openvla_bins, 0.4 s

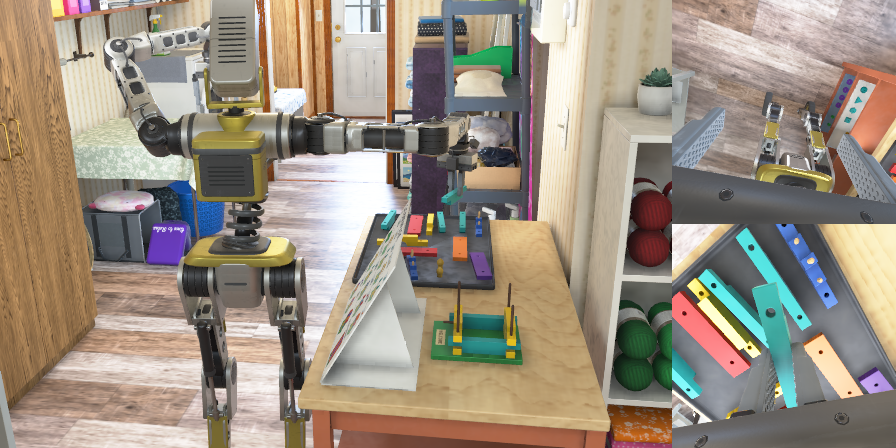R 362 -99 2202, 2 94 34, 85 16 -50, 17. L -371 -385 2278, 3 94 34, 100 0 -8, 110. Base. Camera 797, -3 -94 -34

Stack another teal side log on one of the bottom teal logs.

200 122 86 129 167 141 0 128 128 128 128 128 128 255 128 128 128
